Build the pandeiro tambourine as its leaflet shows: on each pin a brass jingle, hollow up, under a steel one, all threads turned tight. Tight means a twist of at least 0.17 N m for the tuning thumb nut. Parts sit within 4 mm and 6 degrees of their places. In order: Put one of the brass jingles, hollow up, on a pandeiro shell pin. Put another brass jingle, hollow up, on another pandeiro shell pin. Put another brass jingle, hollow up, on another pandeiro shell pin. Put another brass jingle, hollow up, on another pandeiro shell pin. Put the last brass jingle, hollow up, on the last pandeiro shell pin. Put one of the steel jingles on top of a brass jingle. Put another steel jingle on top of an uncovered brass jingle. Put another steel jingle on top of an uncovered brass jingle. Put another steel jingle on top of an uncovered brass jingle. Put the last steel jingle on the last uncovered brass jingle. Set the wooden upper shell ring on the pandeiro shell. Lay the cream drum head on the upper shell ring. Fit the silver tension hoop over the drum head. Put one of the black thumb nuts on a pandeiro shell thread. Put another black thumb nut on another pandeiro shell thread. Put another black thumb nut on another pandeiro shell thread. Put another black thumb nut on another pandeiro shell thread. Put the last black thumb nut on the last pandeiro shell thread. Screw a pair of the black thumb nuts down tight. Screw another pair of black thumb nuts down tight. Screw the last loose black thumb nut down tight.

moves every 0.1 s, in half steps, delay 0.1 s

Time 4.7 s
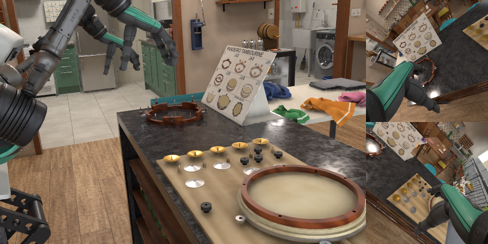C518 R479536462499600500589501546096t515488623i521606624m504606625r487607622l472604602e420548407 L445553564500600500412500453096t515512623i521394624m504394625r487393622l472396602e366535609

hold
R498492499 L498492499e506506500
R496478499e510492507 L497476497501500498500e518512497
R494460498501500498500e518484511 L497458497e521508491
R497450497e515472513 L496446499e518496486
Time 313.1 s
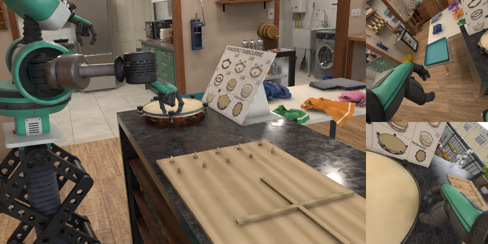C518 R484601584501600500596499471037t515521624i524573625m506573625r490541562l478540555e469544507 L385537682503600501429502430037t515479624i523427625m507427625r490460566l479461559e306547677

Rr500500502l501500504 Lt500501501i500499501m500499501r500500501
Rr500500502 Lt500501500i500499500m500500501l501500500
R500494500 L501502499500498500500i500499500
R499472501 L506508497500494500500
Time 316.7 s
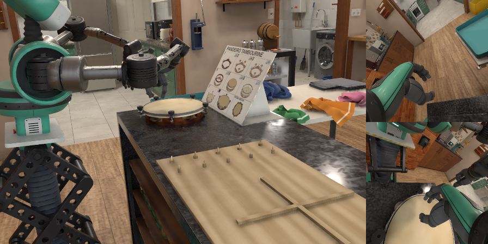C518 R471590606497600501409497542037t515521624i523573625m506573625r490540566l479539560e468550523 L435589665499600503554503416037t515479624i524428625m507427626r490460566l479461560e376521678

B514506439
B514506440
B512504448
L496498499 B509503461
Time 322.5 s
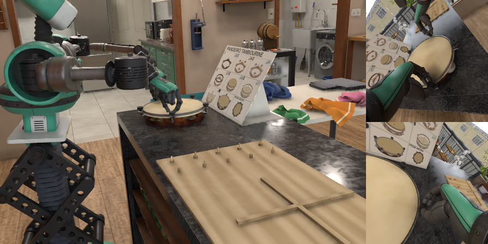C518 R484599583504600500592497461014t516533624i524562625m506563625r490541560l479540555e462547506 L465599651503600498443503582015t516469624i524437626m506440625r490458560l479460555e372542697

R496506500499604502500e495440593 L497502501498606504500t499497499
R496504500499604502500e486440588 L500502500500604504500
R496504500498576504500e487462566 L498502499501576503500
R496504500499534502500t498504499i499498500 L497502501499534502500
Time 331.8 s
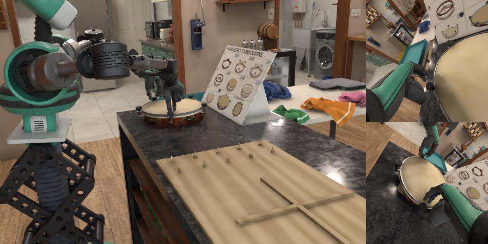C518 R484600583501600503503497600035t515522624i524572625m506572625r490540566l479539560e453538481 L464599650503600503444504417035t515478625i524428626m506428625r490459566l479460559e394535692

R498500504500398500500 L498502499501398503500e583474445
R500500504500394500500 L500502500501396503500e574452436
R499500502500414500500 L500498500501414503500e551458448
R499498502500454500500 L498494499501454503500
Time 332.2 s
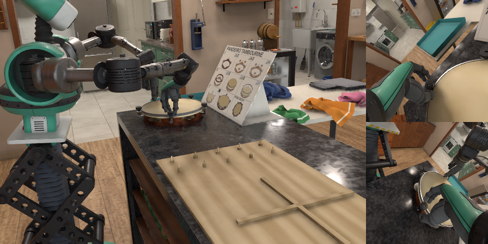C518 R484600582498600503436496576035t515522624i524572625m506572625r490540566l479539560e459547495 L464599650500600503514503401035t515478625i524428626m506428625r490459566l479460559e410530681

hold
hold
hold
hold
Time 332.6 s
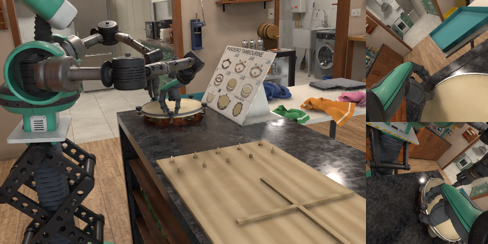C518 R484600583497600503421496562035t515522624i524572625m506572625r490540566l479539560e461547501 L463599649499600503533503406035t515478625i524428626m506428625r490459566l479460559e413527678

R496504500t500502500i500499500m500497500 L497504501t500497500i499503500m501502500
R491506500t500508500i500493500m500492500 L493508501t500492500i499509500m501507500
R492506498t500511500i500489500m500489500 L491506500t500494500i500506500m500506500
R498502499500504500500t500505500m500494500 L496500500500504500500t500494499i500503499m500502499r500500499
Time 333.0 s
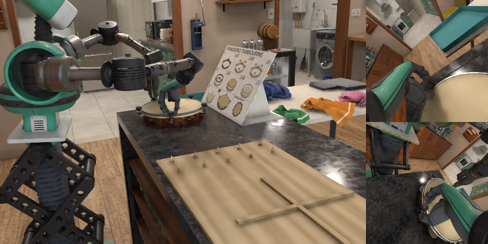C518 R483601582497600502422496562030t515524624i524570625m506569626r490540566l479539560e461547500 L463600650499600503533503406029t515475625i524432626m507431625r490459566l479460559e413528678

R500500500500518500500t500499500 L500498500500518500500t500499500i500503500m500502500r500501500
R500500500500538500500t500503499i500501500m500497499 L500500500500538500500i500505500m500504500
R501500498498566499500t500509497i499499499m500495497r500500498l500501498 L500500500500566500500t500501500e467492523
R501498498500592500500t501512497i499497499m500494497r500500497l501500497 L500500500500590500500t500499499i500502499m500502500
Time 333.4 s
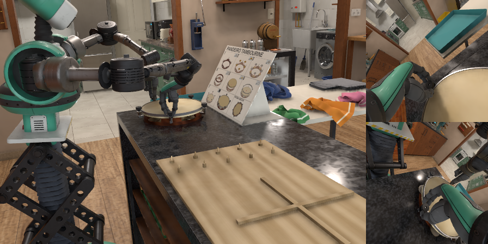C518 R483601583498600503431496572020t515528625i524562625m506564626r490540566l479539560e460547496 L463600650499600503519503402021t515472625i524436626m506435625r490460566l479460559e411527679

R501498498501602498500t501511497i499495498m500492497l501500497e467470423 L498498499500600500500t500493498i499503498m500500499r500499499e427494546
R500496500501600498500t501512497i499494498m500491497r500500497l501500497e471448445 L498498499501600498500t501488497i499506498m500502498r500500497l500500497
R500498500503590499500r500500497 L501498498499590497500t501485496i499508498m500504498e410534551
R502498501503578499500r500500497l500500498 L500498500498578499500t500486496r500500497
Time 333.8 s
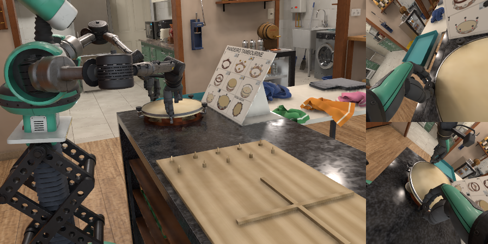C518 R483601582500600502494498600017t515531624i523562625m506564626r490540563l479539556e454541482 L463600650501600503451503413018t516471624i524438625m506438624r490460565l479460559e397527688

R500498500500572500500r500500497l500500498 L502498501498572499500t500487497r500500497l501500498e413550537
R500498500500572500500i500495499l500500498 L502498501501572498500r500500497l501499498
R500498500503576499500r500501497l500501498 L501498503501574498500m499504499r500500497l501499498
R500496500503580499500e514512519 L501498503498578499500r500500497l500500498
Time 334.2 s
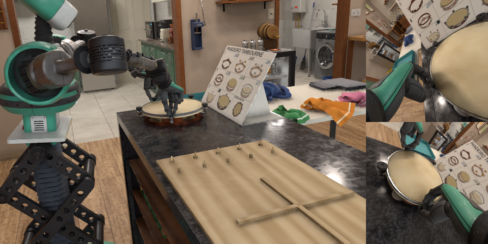C518 R483601583501600502548498588016t515531624i523562625m507564626r491540559l479539553e451531481 L463600650502600502412503452017t516470624i524438625m507438624r490460561l479460555e380537696

R499496502501584498500 L501498503498582499500
R501498503500588500500r499501499l500501499 L501498503498586499500i498508497r500499498l500500498
R501498503500588500500 L503498504498586499500
R499498502500586500500e527494576 L503498504498584499500
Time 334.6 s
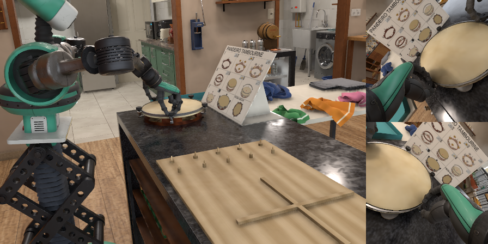C518 R483601583503600501590497544016t515531624i524561625m507564626r490541557l479541552e455533488 L463600650503600501401502512016t516469624i524438625m506438624r491460558l479460553e366544698

R499498502500586500500t502512496r500502499l500501499 L503498504497584501500t499488496r499499499l500499499
R499498502500586500500e518498588 L503498504497586501500
R499498502500588500500 L503498504497588501500
R499498502499594502500e506500588 L504498502498594499500r500499499l500499499e568494492
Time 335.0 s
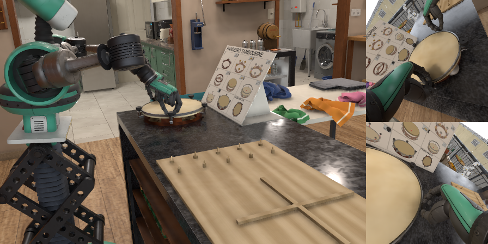C518 R483601583504600500598496481016t515531624i524561625m507563626r490543556l478542551e460533505 L463600650502600499427502568016t516469624i524437625m505438624r490459557l479459552e369543698

R499500502499600502500e499488593 L504500502497600501500
R500498500499604502500e493484587 L504498502497604501500
R500498500499600502500e486476579 L504498500499600502500
R500498500499566502500 L504498497499566502500
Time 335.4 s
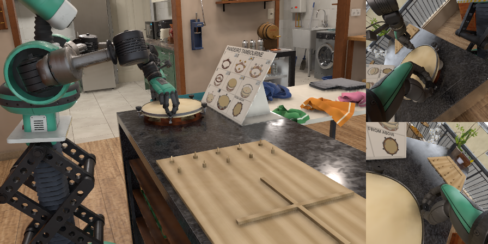C518 R483601583502600497560496420016t516531624i524561625m507563626r490543556l478542551e461531524 L464600651501600497491503600016t515469624i524437625m505438625r490458556l478458551e385541695

Re494488519 L501496498499526502500
R497500501500504500500t501510497i499498499m499493497
Rt501508498i499499499m499494497 Lt499493498i499506499m501502499r500499499
hold
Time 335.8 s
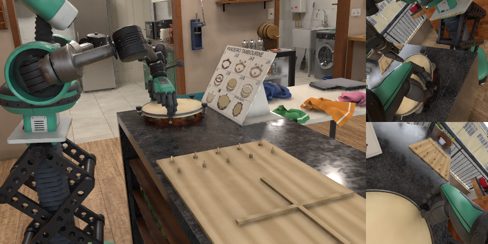C518 R484601583501600496534496406016t515531624i524561625m507563626r490543556l478542551e459529530 L464600651500600496521504598016t515469624i524438625m505438624r490458556l478458551e394540692

L501498498
Lt500492498
R500496500
hold
R501496498
hold
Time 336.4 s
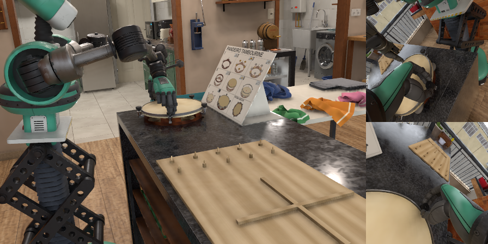C518 R484601583501600496535496406017t515531624i523562625m506563625r490543556l478542551e459529530 L464600650499600496520504598017t515470624i524438626m506438624r490457555l478458551e394540692

hold
R498494499t501507499m500495499 L500496500t500493498i499504498
R498492499500496500500t500502500i500499500m500498500 L500494500500498500500t500497500i500502500m500501500
R498492499500484500500t500499500i500501500m500501500 L498494499500484500500t500501500i500499500m500499500
R498496499500464500500m500501499 L496494498500464500500t500501500i500499500
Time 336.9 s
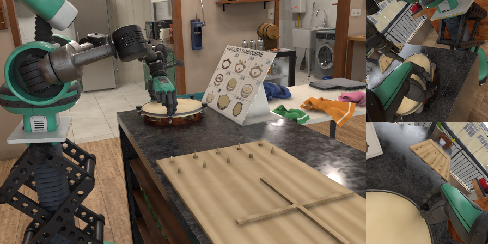C518 R484600583501600496537496407018t515530624i523562625m506564626r490543556l478542551e459529530 L464600650499600496518504598019t515471624i524437626m506438625r490457555l478458551e394540692

R498496499501434498500t500499499i500502500m500502499 L496496498501434498500t500502500i500498500m500498500
R498498499501410498500t500498500i500503500m500503500e498470437 L496498500501408498500t500502500i500498500m500497500
R497498496500398500500t499495500i500506500m500506500r500500501l500500501 L496498500500396500500t500505500i500494500m500494500r500500501l500500501
R498498495498396499500t499494500i500506500m500506500r500498504l500498504e492474416 L496498498500396500500t501506500i500492500m500494500r500501504l500502504
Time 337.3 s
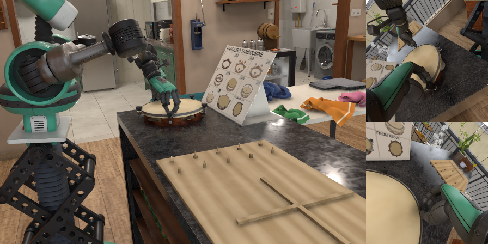C518 R484600583503600498579496439023t516528624i523565625m506567625r490543556l478542551e459524522 L464599651501600497465503594024t514473624i524435626m506435625r490457555l478458551e381542696

R502498496498404499500i500505501r500499503l500499503 L497498496498404499500t501504500i500494500m500495501r500503505l500501503
R501500498500412500500i500503501r500498506l500499504e486490417 L498500495499412497500r500502506l500501504
R501502498500414500500 L497502496500416500500r500501503
R501500498500416500500r500500504l501498504 L499498497500416500500m500499500r500500502l501502504
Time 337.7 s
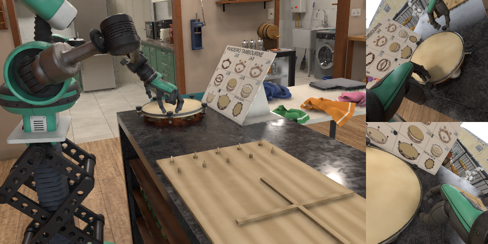C518 R483600583503600499600497505034t515522624i523571625m506572625r490541561l478541555e457521504 L463599650502600498413503549035t515478624i524428626m506429625r490460562l478459555e366545698

R500500496500416500500r500500502e477506421 L499498497500416500500r500500502
R500500496502414501500r500500502l501499503 L498500499503414499500l501501503
R499500497502412501500r500500502e476498448 L498500499503412499500r500500502e554478498
R502500496500420500500r500500502 L500500500503418499500r500500502
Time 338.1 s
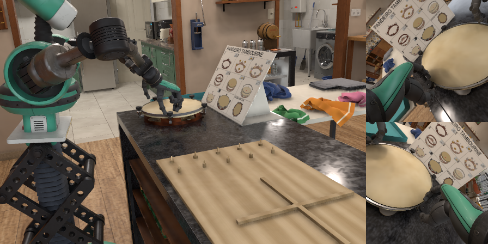C518 R483600583503600501577497564035t515522624i523571626m506572625r490540565l479539559e452522488 L463599650503600500401503488035t515478624i524428626m506428625r490460564l479461559e367545698

R504498497500430500500 L502500501502428501500r500500502
R503500499502436501500 L500502500502436501500
R504500502502438501500e509560480 L497502501502436501500e579472482
R503500499501434503500 L497500501501432503500
